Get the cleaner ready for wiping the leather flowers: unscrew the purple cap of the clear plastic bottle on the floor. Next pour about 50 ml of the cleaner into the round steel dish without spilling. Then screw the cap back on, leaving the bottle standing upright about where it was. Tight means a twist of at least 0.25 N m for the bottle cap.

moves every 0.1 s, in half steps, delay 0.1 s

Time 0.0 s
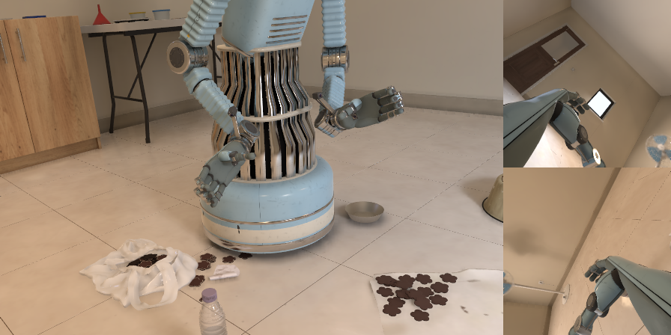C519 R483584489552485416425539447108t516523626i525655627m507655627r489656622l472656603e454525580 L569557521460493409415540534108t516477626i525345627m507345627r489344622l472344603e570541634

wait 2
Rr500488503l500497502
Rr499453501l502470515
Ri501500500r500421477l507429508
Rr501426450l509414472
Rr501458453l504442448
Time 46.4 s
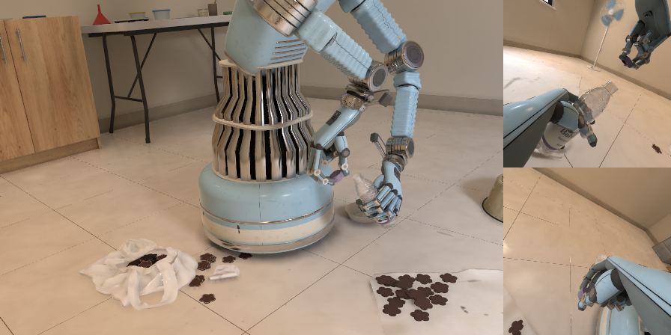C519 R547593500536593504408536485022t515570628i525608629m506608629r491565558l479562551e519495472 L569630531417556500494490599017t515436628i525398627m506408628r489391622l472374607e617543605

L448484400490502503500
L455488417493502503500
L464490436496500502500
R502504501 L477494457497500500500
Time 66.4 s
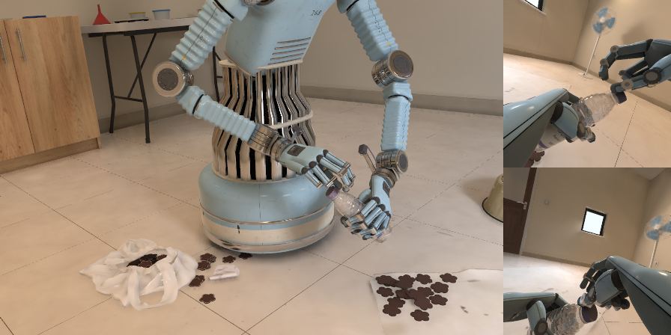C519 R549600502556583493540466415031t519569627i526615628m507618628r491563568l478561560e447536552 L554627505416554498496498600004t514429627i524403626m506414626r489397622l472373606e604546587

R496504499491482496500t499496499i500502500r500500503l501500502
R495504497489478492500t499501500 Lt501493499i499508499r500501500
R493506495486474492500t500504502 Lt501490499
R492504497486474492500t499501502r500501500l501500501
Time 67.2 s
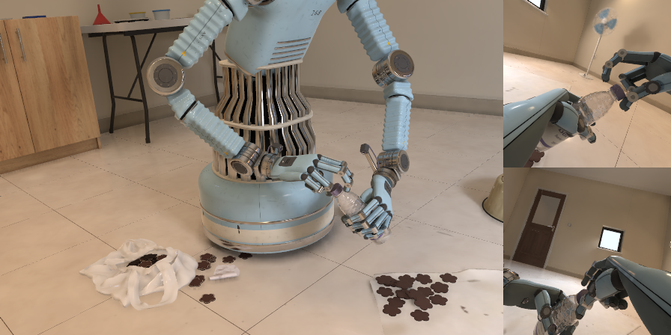C519 R547602501564577498557451434047t516557628i526621628m507621627r491563572l479561563e447532530 L555626504415552498496497600006t515429628i525401627m506412627r489399622l472374607e605546587

hold
hold
Rt499496499
Rt499494499
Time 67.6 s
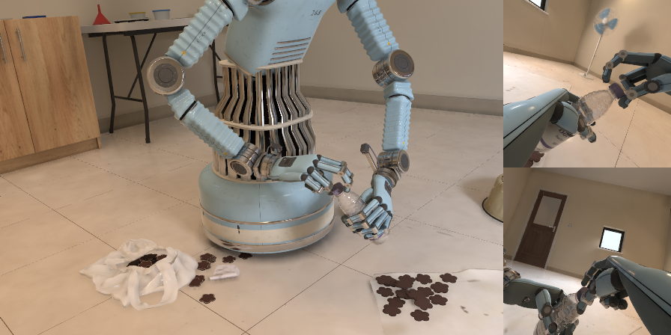C519 R547602501564577498557451434042t517563627i526621628m507621627r491563572l479561563e447532530 L555626504415552498495497600006t515429628i525401627m506412627r489399622l472374607e605546587

Rt499493499
Rt499493499
Rt498493499
Rt498493499
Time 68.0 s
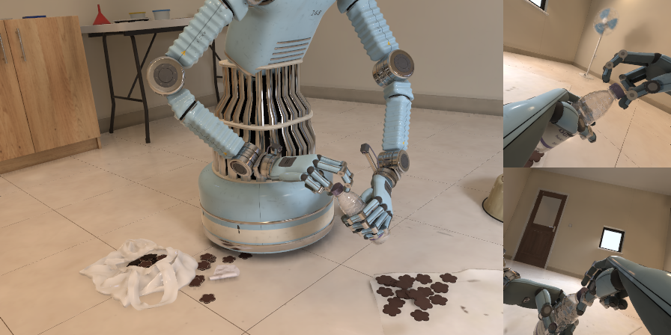C519 R547602501564577498557451434045t517560627i526621628m507621627r491563572l479561563e447532530 L555626504415552498496497600006t515429628i525401627m506412627r489399622l472374607e605546587

hold
Rt499494499 Lt501488496m500502500r500501500
hold
hold
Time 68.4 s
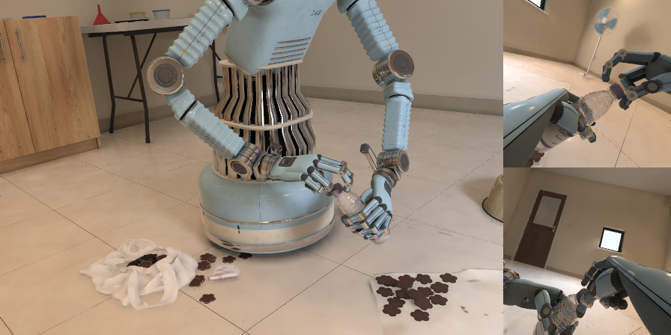C519 R547602501564577498557451434048t516557627i526621628m507621627r491563572l479561563e447532530 L555626504415552498496497600005t515428628i525401627m506411627r489399622l472374607e605546587

hold
hold
hold
Rt499497499
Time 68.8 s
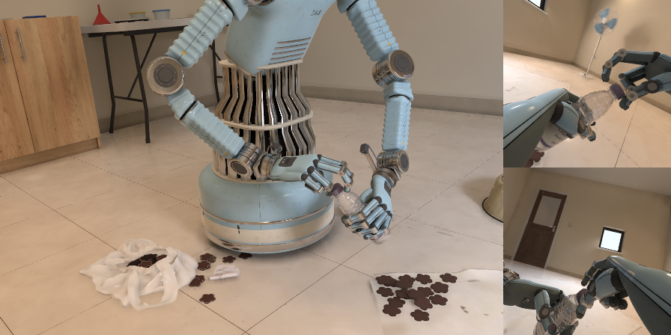C519 R547602501564577498557451434048t516556627i526621628m507621627r491563572l479561563e447532530 L555626504415552498496497600004t515427628i525401627m506411627r489400622l472374607e605546587

hold
Rt500497499
hold
hold
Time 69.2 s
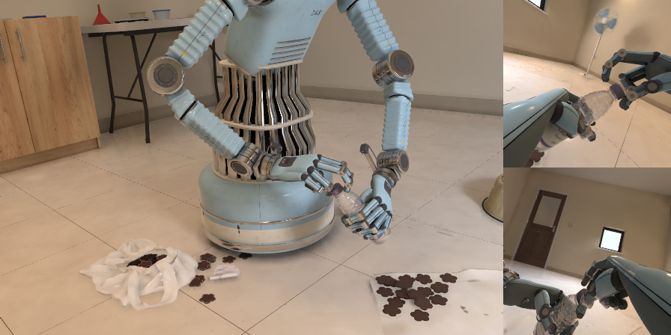C519 R547602501564577498557451434048t516556628i526621628m507621627r491563572l479561563e447532530 L555626504415552498496497600004t515427627i525401627m506411627r489400622l472374607e605546587

Rt499498499
hold
hold
hold
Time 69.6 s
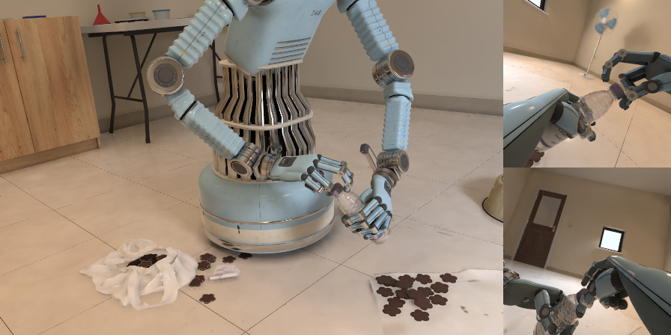C519 R547602501564577498557451434047t516557627i526621628m507621627r491563572l479561563e447532530 L555626504415552498496497600004t515427627i525401627m506411627r489400622l472374607e605546587

hold
hold
hold
hold
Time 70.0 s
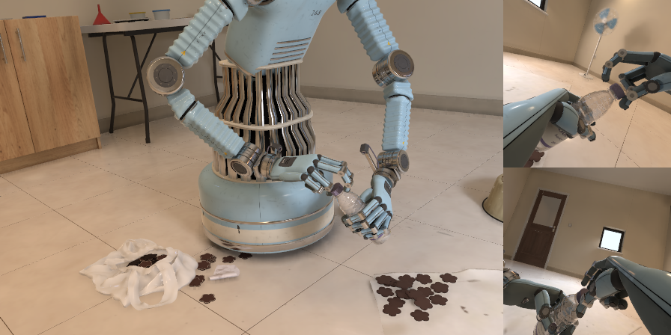C519 R547602501564577498557451434047t516557627i526621628m507621627r491563572l479561563e447532530 L555626504415552498496497600004t515427627i525401627m506411627r489400622l472374607e605546587

R499502502496500495500t500499500i500495500m500495500
R497502505496502492500t499500500
R495504507496502492500t499500500i500495500m500495500
R497502505497500493500t500501500i500495500m500495500
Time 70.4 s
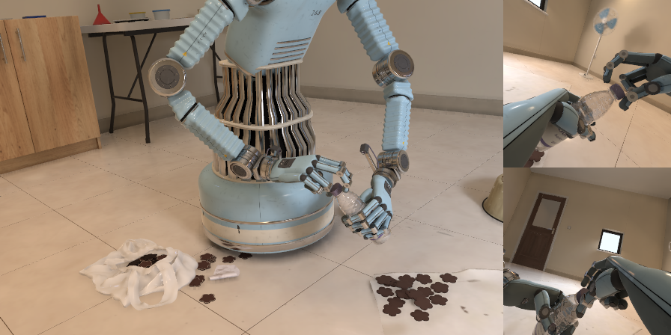C519 R547602502567575496555448435043t516557627i526616628m507616627r491563572l479561563e448534531 L555626505415552498496497600004t515427627i526401627m506411627r489400622l472374607e605546587

R498502503498500496500i500495500m500495500 Lt502491498i498510498m500503500r500501500
Rt501500500i500495500m500495500
Ri500495500m500495500
Ri500495500m500495500
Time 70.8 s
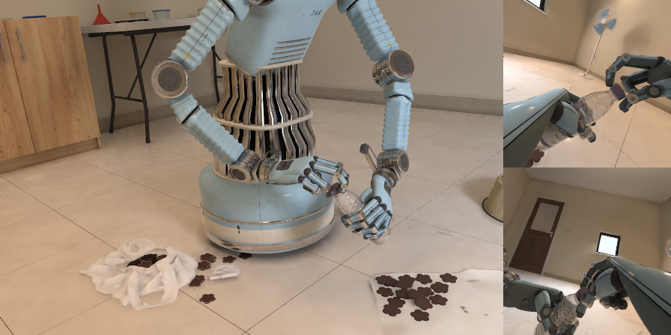C519 R546603502568573495553445435037t516558627i526610628m507611628r491563572l479561563e449534531 L555626505415553498496497600006t515429628i526401627m507411628r489401622l472374607e605546587

Ri500495500m500495500
R500498500502502501500i500495500m500495500
Ri500499500m500495500
R500500500503504500500m500495500 Lt503488497r500501500
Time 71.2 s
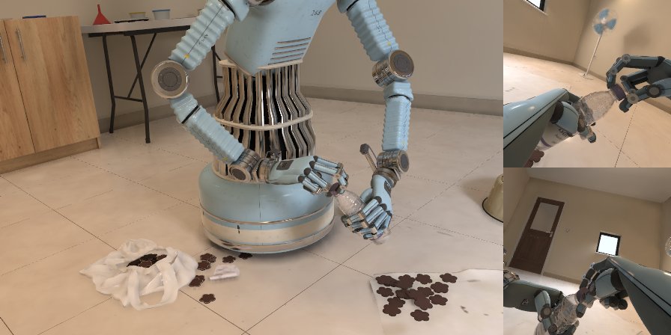C519 R546603502568573495553446435032t516557627i526606628m507605628r491563572l479561563e449534531 L555626505415552498496497600006t515429628i526402627m507411628r489401622l472374607e605546587

R500500500506508499500t500503500i499497499m500499499
R499500502509512501500t500509500i499493499m500496498r500500497l501500497
R499500502513516502500t500511500m500495498r500499496
R499500502516520501500t501511499i499493498m500493498l501500496
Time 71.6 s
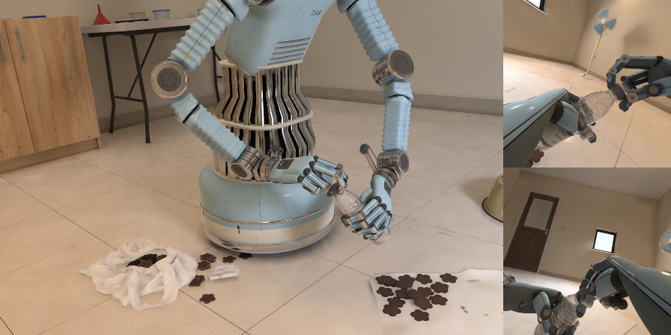C519 R546603502568574494548450428027t516560628i526604628m507603627r491563570l480561561e448535536 L554626505415553498496498600007t515430629i526401627m507411628r489401622l472374607e605546587

R500500500514520500500t501511499i498491498r499500496l501500497
R499500502512518501500t502512498i498490497m499491497r499500496l501500497
R499500502509510501500t503513498i498489497m499490496r499500496l500500497e500502517
R499500502504504501500t503514498m499489496r500500496l500500497
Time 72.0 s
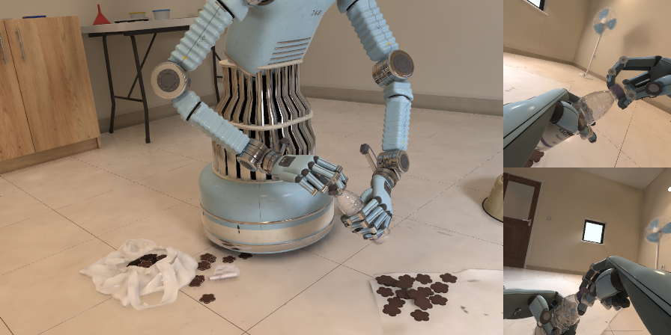C519 R546603502566574492538458417025t514562627i526604627m507604627r491562565l479561557e447536543 L554626505415552498496497600007t515430629i526401627m507411628r489402622l472374607e604546587

R500500500r500500496l500500497
Rr500500496l500500497
hold
Rt504512498i498488497r499501498l500501497
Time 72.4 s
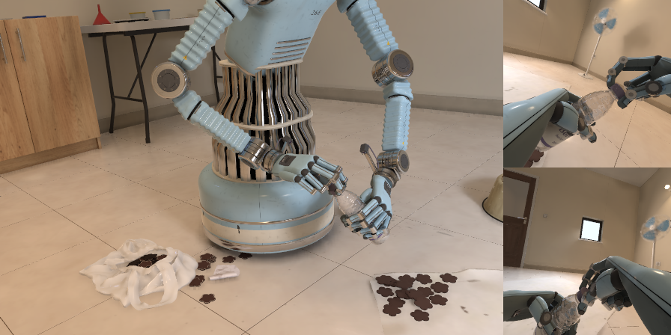C519 R546603502566574493537458417024t514563628i526604627m507604627r491562561l479562554e448536543 L554626505415552498496497600007t516430629i526401627m507411628r489402622l472374607e604546587

hold
hold
Rr500502499
hold
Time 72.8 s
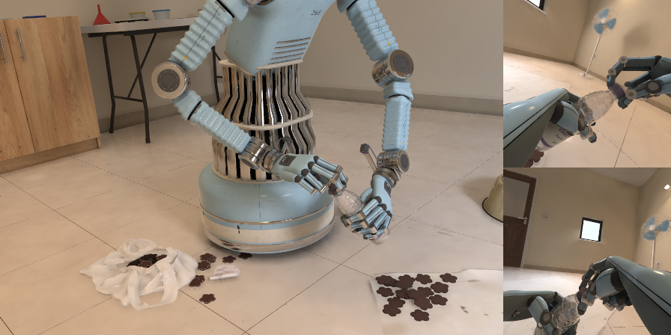C519 R546603502567574493537458417025t515563627i527604627m507603627r490562559l478563551e448536543 L554626505415552498496497600007t516430629i526401627m507411628r489402622l472374607e604546587

hold
Rr499502499
hold
hold
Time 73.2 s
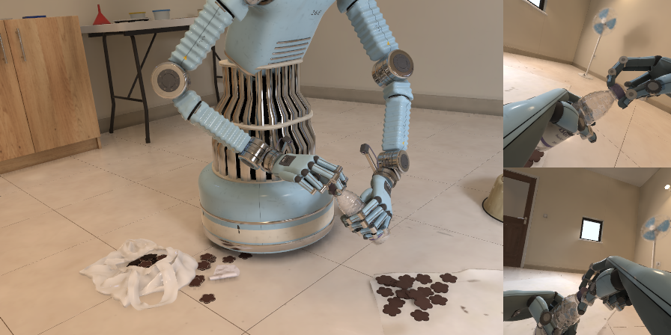C519 R546603502567574493537458417025t515563627i527604627m507603627r490564558l478563551e448536543 L554626505415552498496497600007t516429629i526401627m507411628r489402622l472374607e604546587

hold
hold
hold
hold
